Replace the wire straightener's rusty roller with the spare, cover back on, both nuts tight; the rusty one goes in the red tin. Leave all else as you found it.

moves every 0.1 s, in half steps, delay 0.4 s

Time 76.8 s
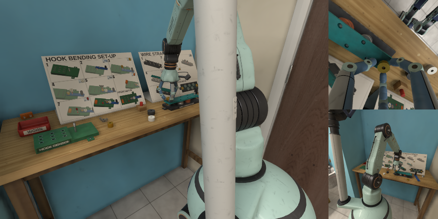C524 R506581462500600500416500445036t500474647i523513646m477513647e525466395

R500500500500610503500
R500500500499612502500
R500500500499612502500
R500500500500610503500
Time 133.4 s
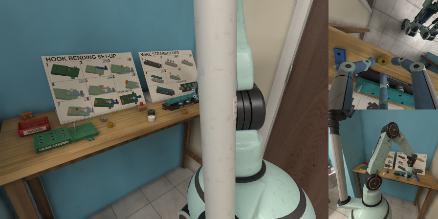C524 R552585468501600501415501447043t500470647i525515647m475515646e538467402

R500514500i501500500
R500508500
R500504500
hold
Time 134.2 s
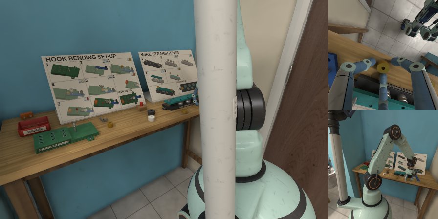C524 R552592468500600500415500447041t500471647i525514647m475514646e539470407

Rt500505500i496498500m504498500
Rt500505500i496498500m504498500
Rt500505500i496498500m504498500
Rt500505500i496497500m504498500
Rt500500499i496497500m502499500
Rt500503498i496498498m504497498
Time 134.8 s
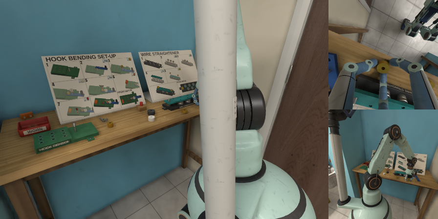C524 R552592468500600500415500447032t500476647i521512647m479512646e539470407

Rt500510496i489494494m512493494
Rt500516493i483490490m518489490
R500494500t500512495i487492493m515492492
R500484500
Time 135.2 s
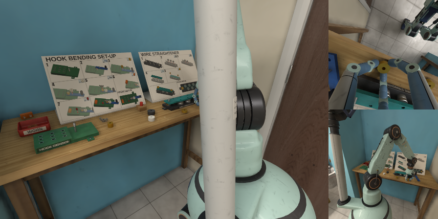C524 R552592468500600500415500447026t500480647i518511647m481511647e539470407

R500468500
R500450500m513491493
R500438500
R498436499
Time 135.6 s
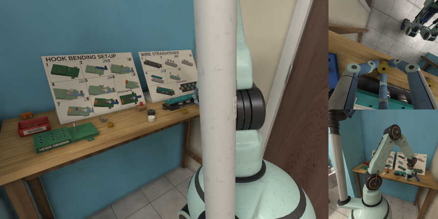C524 R552591468500600500415500447023t500481646i517510646m483511646e538469406

R496438507498492499500t500512495i484492492m515490492
R492444525498480499500t500514493i482491490m517489490
R486462544499466502500t500516493i481490489m519488489
R482484555499454502500
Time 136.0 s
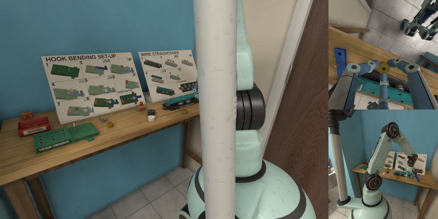C524 R552580468500600501415500447023t500481646i517509646m483510646e538465399

R479498564498446499500
R478504566501444498500
R480504560500450500500
R484504549500460500500
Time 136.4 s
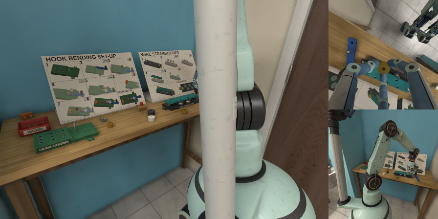C524 R550570475500600500427500432022t500482646i517510646m483510646e538466401

R490502533502472501500
R495500515502486501500
R499500504
R499500502
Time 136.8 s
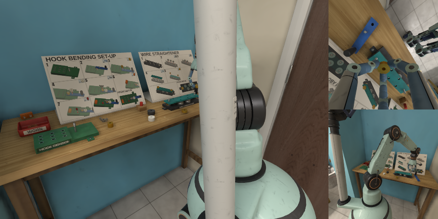C524 R545570488500600499458499409022t500482646i517510646m483510646e537473411

hold
hold
hold
hold
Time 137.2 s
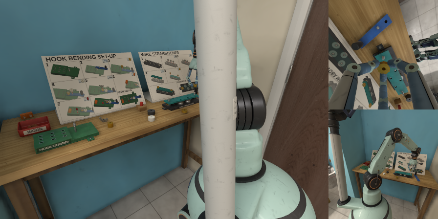C524 R544571492500600500467499406022t500482646i517510646m483510646e537474412

R500508500503500500500
R500518500
R500526500503500500500
R502530501
R500526500503500500500t500513494i484492492m517490491
R500520500t500510495i487494494m514492493
